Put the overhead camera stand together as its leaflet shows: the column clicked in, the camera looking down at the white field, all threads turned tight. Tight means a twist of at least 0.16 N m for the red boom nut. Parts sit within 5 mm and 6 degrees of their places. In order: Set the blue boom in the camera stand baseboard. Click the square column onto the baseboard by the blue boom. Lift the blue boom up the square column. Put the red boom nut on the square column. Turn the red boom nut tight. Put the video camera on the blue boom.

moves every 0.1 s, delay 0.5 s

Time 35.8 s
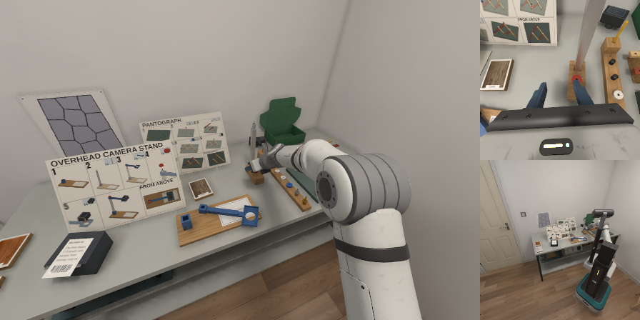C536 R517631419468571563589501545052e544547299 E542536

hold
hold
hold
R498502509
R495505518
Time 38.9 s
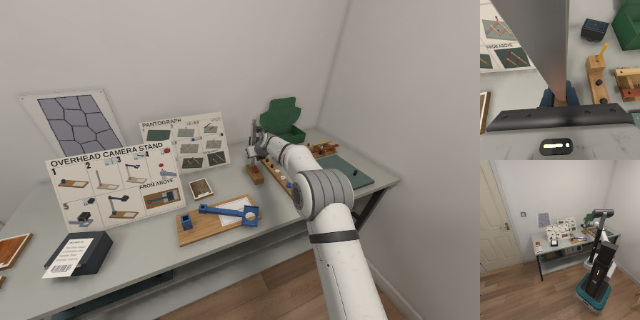C536 R515629441474571566593500537020e541564312 E542536

R502470492500504500500
R504466477500506500500
R508464463500509500500
R511467452500512500500
R512474447500513500500
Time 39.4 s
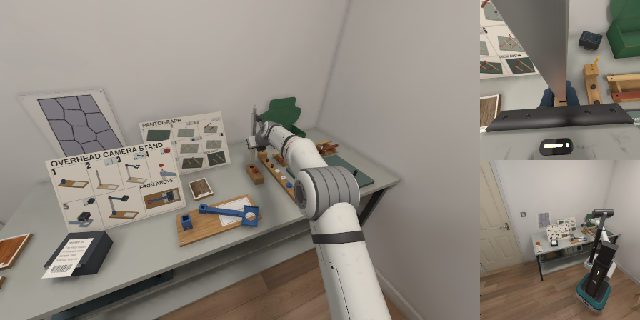C536 R515617441474571566593500536020e541562310 E542536

R512482443499514500500
R514488439499515500500
R515495438499515499500
R514501437499515499500
R514506437499514500500
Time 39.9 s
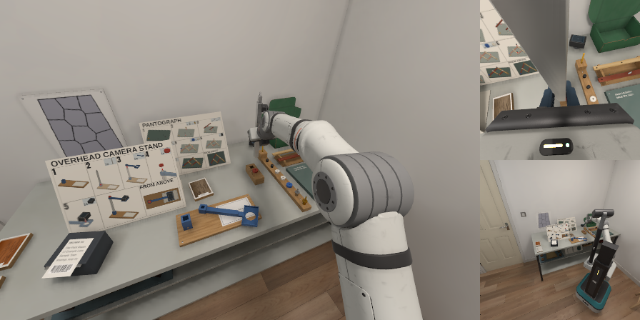C536 R520599421487570570598500519020e542538288 E542536

R513508437499512500500
R512509437499509500500
R511509438500506499500
R510507440
R509505445499501500500
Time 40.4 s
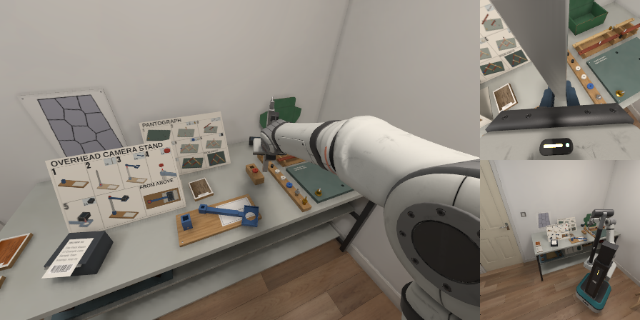C536 R527596387506570571600500492020e544522259 E542536

R507502457
R505500471
R502500486
hold
hold
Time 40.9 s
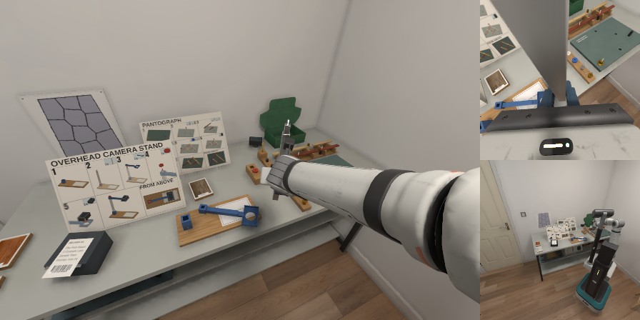C536 R532599357512570571599500483020e548517238 E542536

R500500500
hold
B507500500
B519500500
B530500499
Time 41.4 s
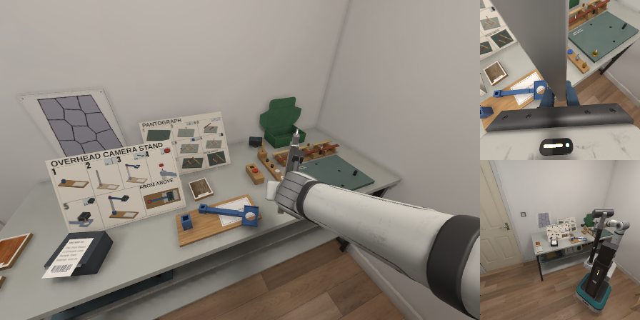C536 R534600347513570570598500483020e552516225 E542536

B538500499
B543500499
B544500499
B541500499
B533500499
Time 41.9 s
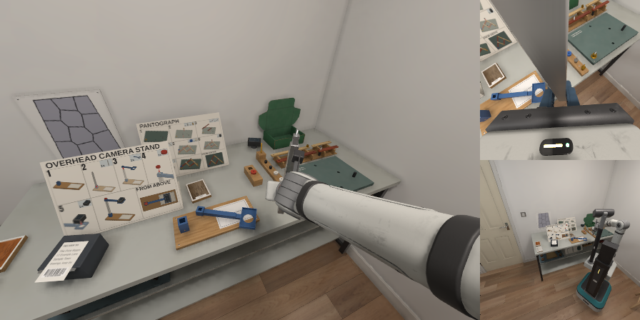C536 R534600346513570570598500483020e552516225 E542536

B522500499
hold
B504500504
B504500512
B506500525
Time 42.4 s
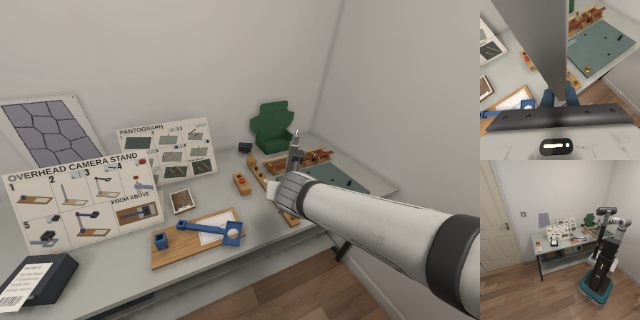C536 R534600346512570570598500483020e550516224 E542536

R499500500 B509500537
B511501550
B513501561
B516501572
R499499500 B519502582
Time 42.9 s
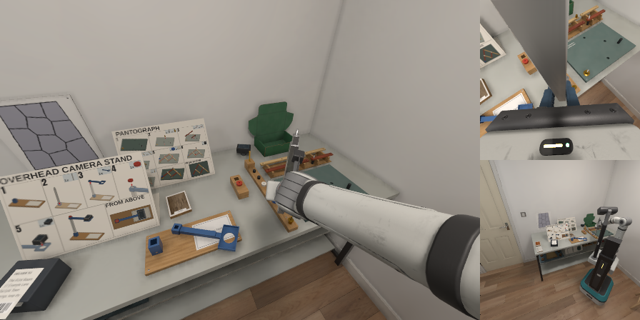C536 R534600346512570570598500483020e552516225 E542536

B519501592
R499498497 B521502601
R499500500 B524505605
B524502607
B523502613
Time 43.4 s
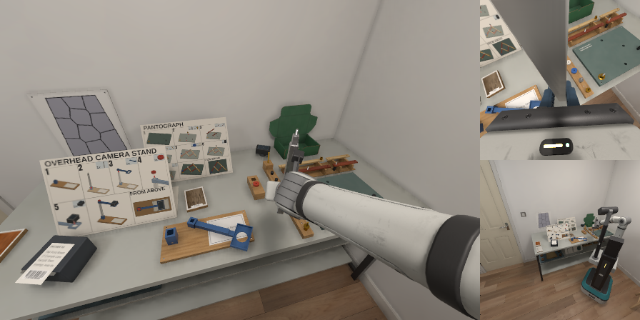C536 R534600346512571570598500483020e552516224 E542536

B525505615
B522502612
B521503613
B524507609
B521504599
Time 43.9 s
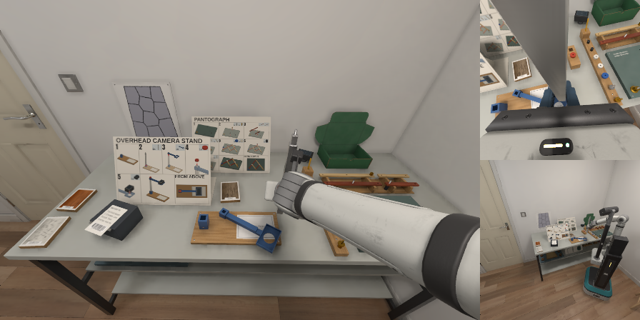C536 R533599347513570570598500483020e551516225 E542536

B519503597
B522508590
B519504576
B515501567
B514504561
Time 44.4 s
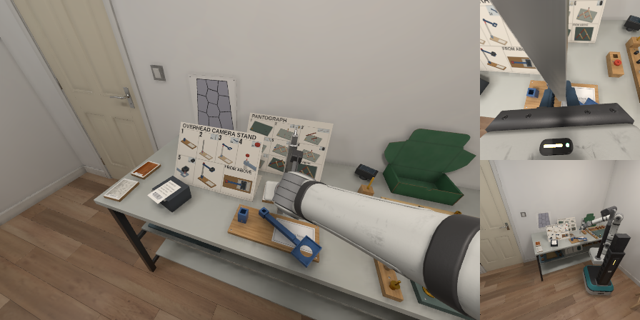C536 R533600346513571570598500483020e551516225 E542536

R500504505 B510503553
B506503543
R501497497 B506505533
B504505524
hold
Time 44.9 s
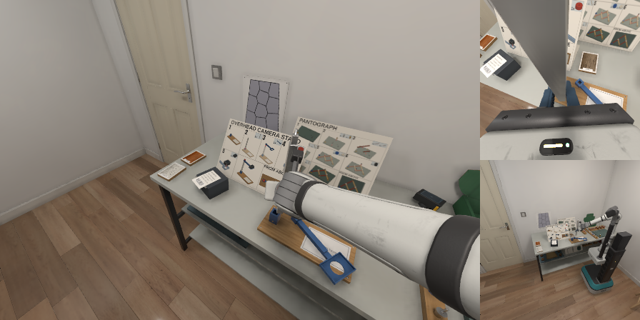C536 R533599347512570570598500483020e551516225 E542536

R501498498
hold
hold
hold
hold
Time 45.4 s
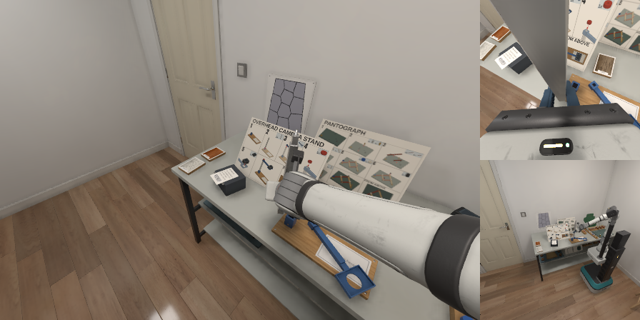C536 R534599346513570570598500483020e552516226 E542536

R500500500
hold
hold
hold
R505504502500505500500 B500500500
R511509504500511500500
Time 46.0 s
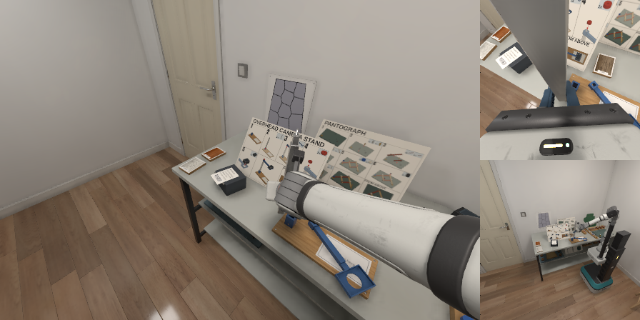C536 R534600346513570570598500483020e552516225 E542536

R516516505500520500500
R519521505500527500500
R517522505501528500500
R513520504501524500500
R509514502500516500500
R506508503500509499500
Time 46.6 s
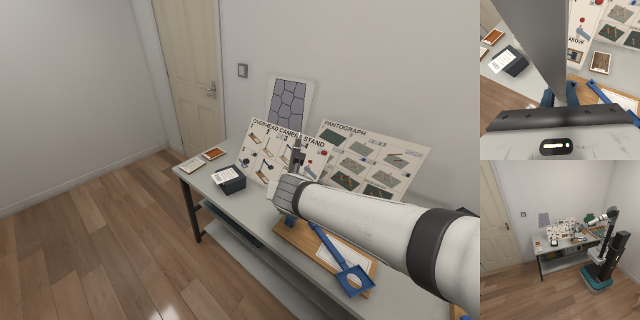C536 R538604348524571567594500466020e550516231 E542536

R504504502500504499500
R501502501500502500500
hold
hold
hold
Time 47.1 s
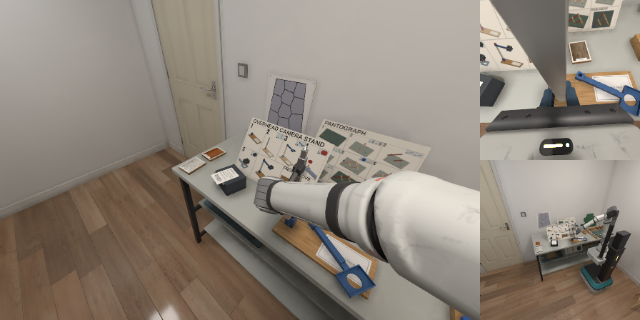C536 R545613350547570554575500434020e544518246 E542536

R506501506
R511503512
R513506515499500500500
R512507515
R510509512
R507511508
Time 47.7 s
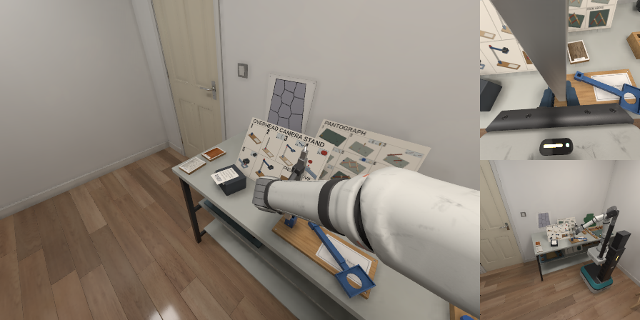C536 R545614350548570553574500433020e544519248 E542536

R504509504500500500500
R501506501
hold
R500501499
hold
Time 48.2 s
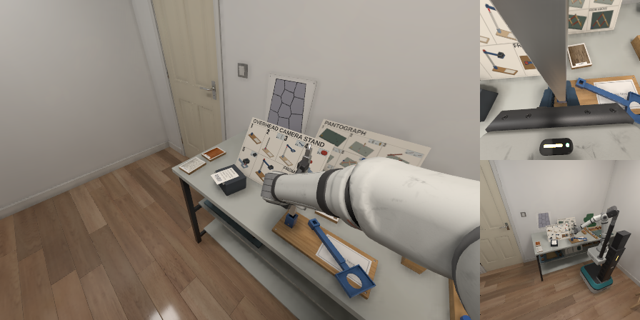C536 R552618358548571552574499433020e543521255 E542536

R500500500
hold
hold
hold
hold
